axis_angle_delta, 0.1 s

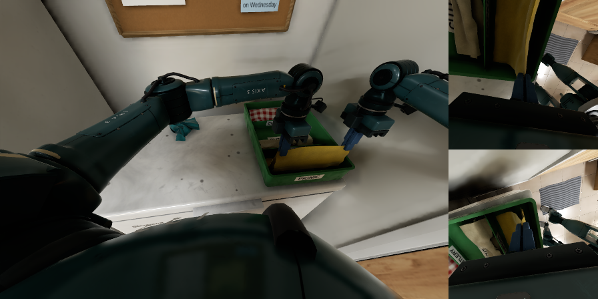R 542 -246 145, -13 -6 -99, -91 -40 14, 2. L 457 -52 143, -14 -7 -99, -90 -41 16, 2. Base. Camera 103 24 510, 62 20 -75, 31 -95 0

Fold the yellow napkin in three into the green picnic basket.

right position: -0.7 -0.3 -0.9; rotation: -0.31 0.95 0.00 1.0; gripper: 0.5
left position: -0.7 -0.2 -1.0; rotation: -0.31 0.95 0.00 1.0; gripper: 0.5
base: 0.0 0.0 0.0
